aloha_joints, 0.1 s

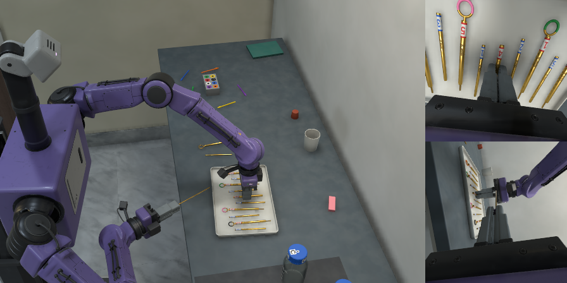R joints 62 36 63 129 -76 84 -9, 391 35 100, 82 57 0, 0 1 100, 2. L joints 108 1 20 57 -7 -63 41, 627 150 17, 0 1 -100, -6 100 1, 6. Torso joints 724. Camera 491 -1011 1364, 1 73 -69, 100 -2 0
[1.877, 0.009, 0.352, 0.997, -0.127, -1.108, 0.722, 0.06, 1.074, 0.631, 1.106, 2.250, -1.334, 1.466, -0.150, 0.03, 0.724]

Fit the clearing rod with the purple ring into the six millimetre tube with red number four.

[1.878, 0.010, 0.352, 0.998, -0.126, -1.109, 0.722, 0.00, 1.074, 0.631, 1.106, 2.250, -1.334, 1.466, -0.150, 0.00, 0.724]
